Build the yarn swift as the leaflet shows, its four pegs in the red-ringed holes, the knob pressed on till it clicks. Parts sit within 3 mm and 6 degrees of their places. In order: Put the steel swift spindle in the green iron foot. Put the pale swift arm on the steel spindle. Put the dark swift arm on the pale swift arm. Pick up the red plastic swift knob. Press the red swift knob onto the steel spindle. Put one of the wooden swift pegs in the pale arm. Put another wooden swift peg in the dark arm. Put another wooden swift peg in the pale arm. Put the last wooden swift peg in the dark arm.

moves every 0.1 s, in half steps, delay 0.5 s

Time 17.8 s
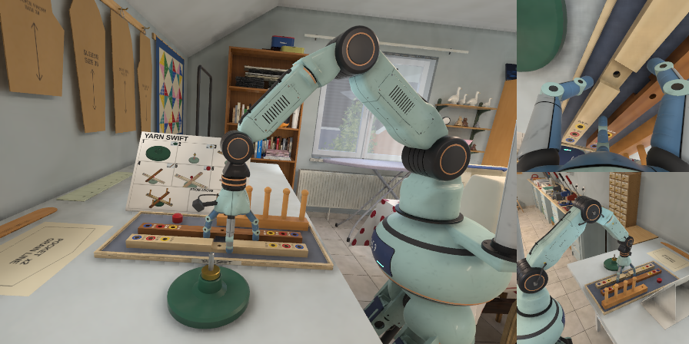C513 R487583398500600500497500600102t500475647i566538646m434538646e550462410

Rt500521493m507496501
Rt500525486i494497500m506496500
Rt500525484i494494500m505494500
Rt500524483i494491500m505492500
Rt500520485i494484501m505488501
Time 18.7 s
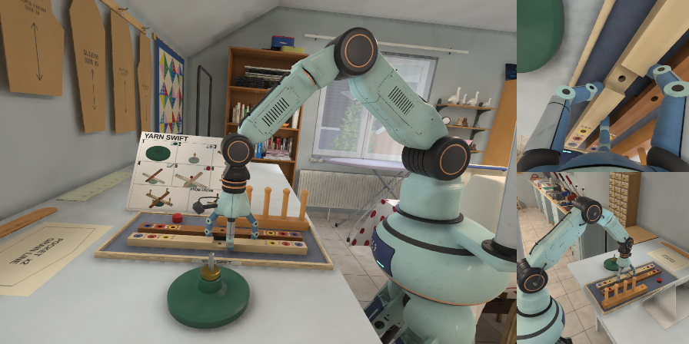C513 R487584398500600500497500600084t500494643i559540646m440541646e549462410

R500474500
R501446497
R502420488
R502408473
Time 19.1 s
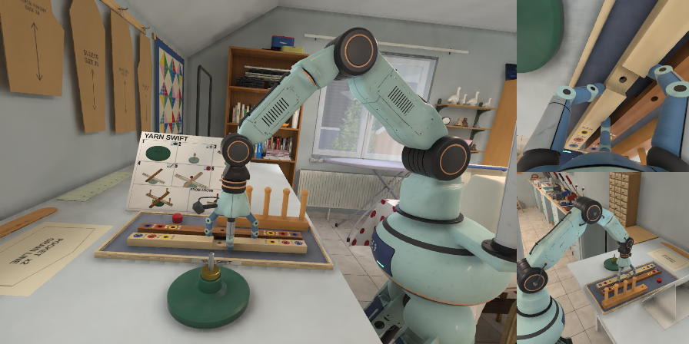C513 R487584398500600500497500600084t500494643i560539645m440542645e549462410

R501418445
R502440419
R503460401500502500500
R503470394
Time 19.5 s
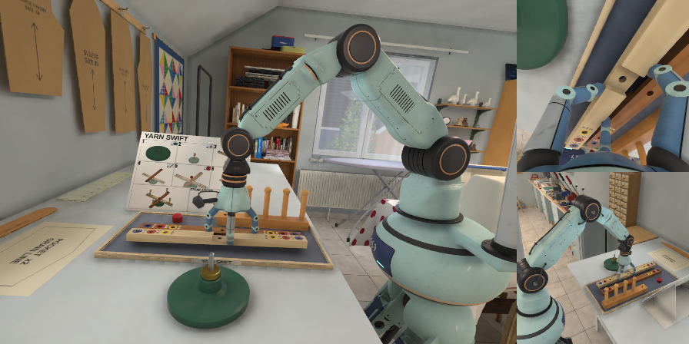C513 R487579398500600500497500600084t500494643i560539645m440542645e552459410

R504476398
R503480405
R502500434
R502518464
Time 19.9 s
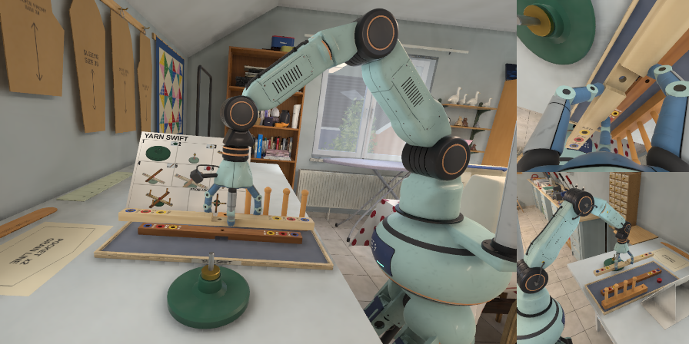C513 R487562387500600500497500600084t500494643i560539645m440542645e558453406

R501516487
hold
hold
hold
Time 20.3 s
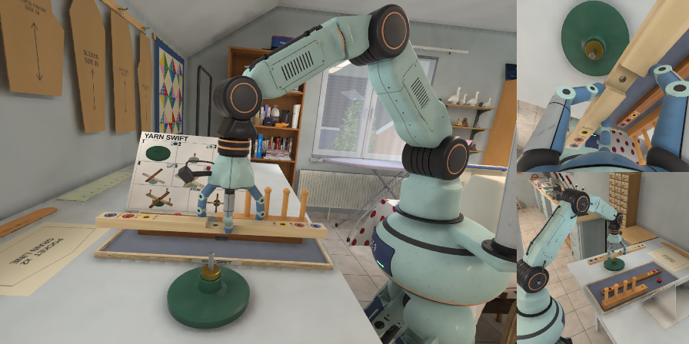C513 R488557365500600500498500600084t500494643i560539645m440542645e559455397

R501502487503502501500
R502506473505504502500
R503510471507502501500
R502510480505500502500
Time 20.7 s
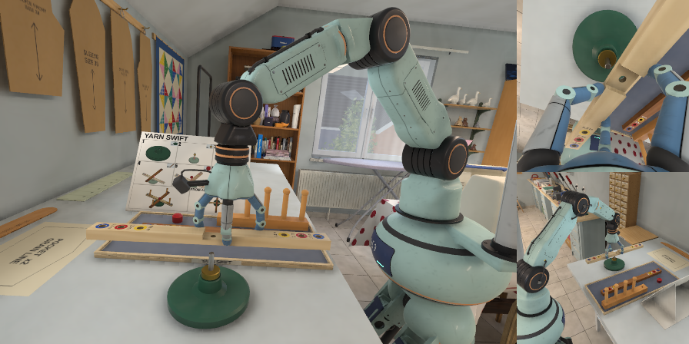C513 R488559360500600500498500600084t500494643i560538645m440542645e558458394

R502506488
hold
hold
hold
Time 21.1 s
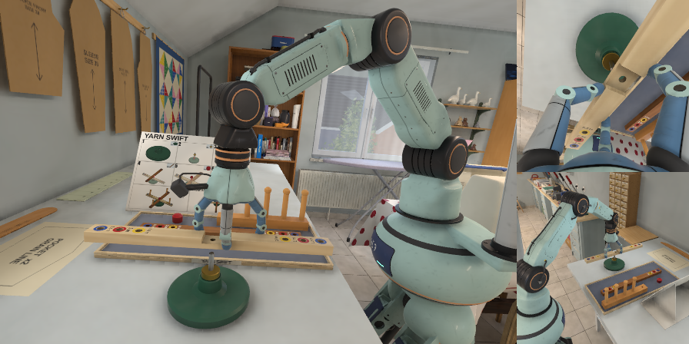C513 R488560357500600502500498600084t500494643i560538645m440542645e558459392

R500500500
R500502500502500499500
R500504500
R499506498
R500504500
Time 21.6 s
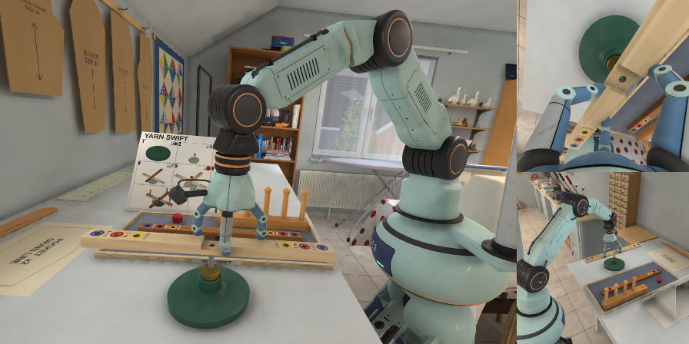C513 R488562355499600504500496600084t500494643i560538645m440542645e557460390

R500504500
R500506500
R500510500
R500510500
R500510500
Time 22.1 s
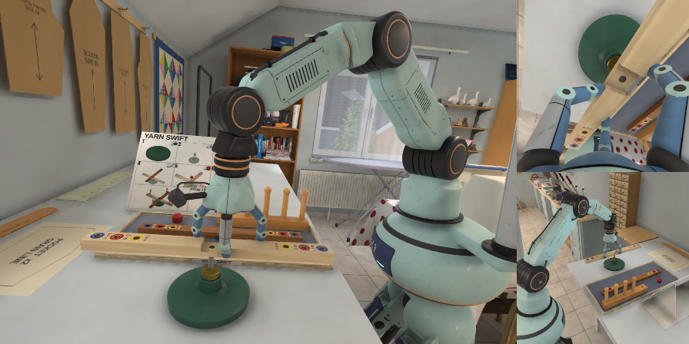C513 R488563354500600505500495600084t500494643i560538645m440542645e557461389

R500510500
R500510500
R500510500
R500510500
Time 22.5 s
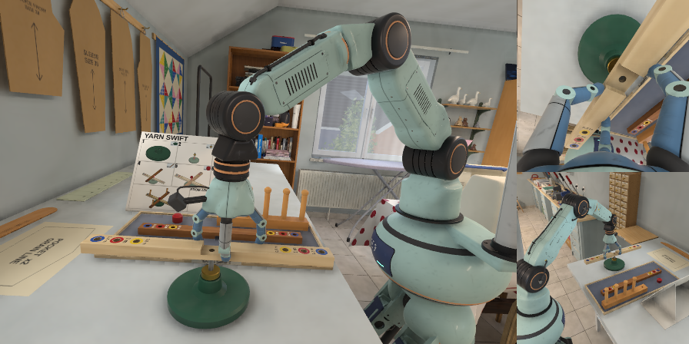C513 R488564354499600505500495600084t500494643i560538645m440542645e556462389

R501510502
R501510502
R500508500
R500508500
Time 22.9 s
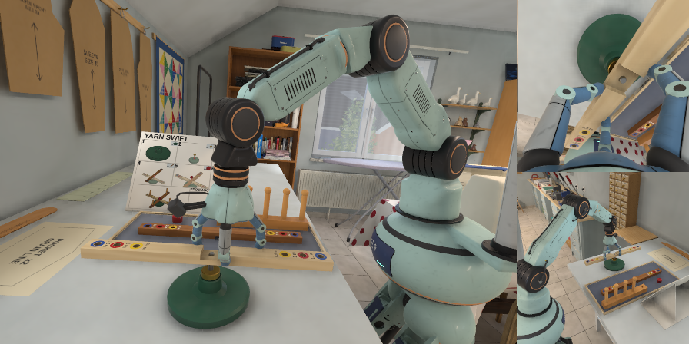C513 R488567354500600505500495600084t500494643i560538645m440542645e555463389

R500510500
R500510500
R500506500
hold
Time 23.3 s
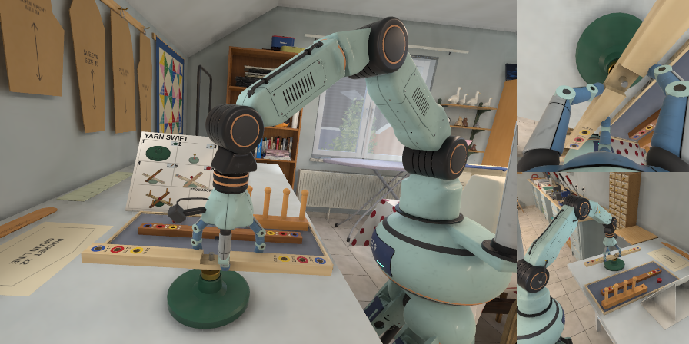C513 R488569355500600505500495600084t500494643i560538645m440542645e555464388

hold
Rt500504496i502501502m497502502
Rt500490498i507504500m492504499
Rt500490497i508504498m490505497
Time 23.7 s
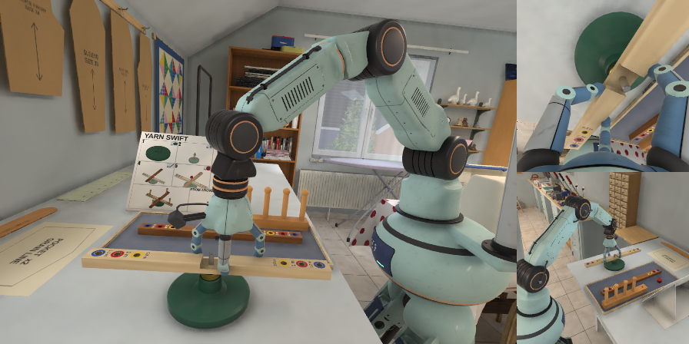C513 R488572355500600505500495600084t500494643i560538645m440542645e554465388

Rt500490497i512505496m485506494
R500502500t500491502i509504497m490503497
Rt500494505i505501500m495499500
Rt500496506i503499501m497497501
